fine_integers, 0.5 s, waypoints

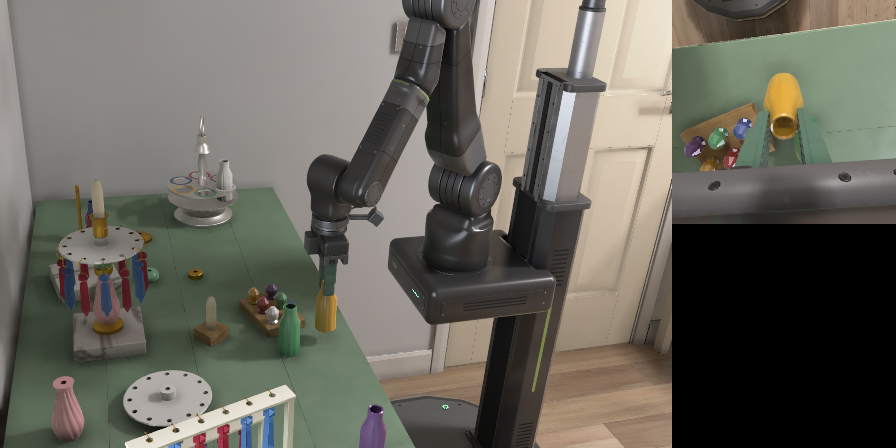R 394 125 126, 0 0 -100, 3 100 0, 23. Base. Camera 785 1353 867, -28 -86 -43, -96 29 6
39372,12527,12630,-522,-31384,15,2329,0,0,0

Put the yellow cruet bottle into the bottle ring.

44761,-2900,22154,-536,-31410,16,0,-8,-2,0
